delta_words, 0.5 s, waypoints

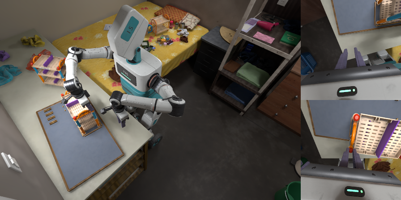R -365 955 642, 14 99 10, -59 0 81, 15. L -150 955 531, 0 100 0, -59 0 81, 27. Base. Camera 1218, 2 80 60, 100 -3 0

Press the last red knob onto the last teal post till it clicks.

R down 21 tipaway 0 close 15 L down 1 near 1 tipaway 0 B500500500
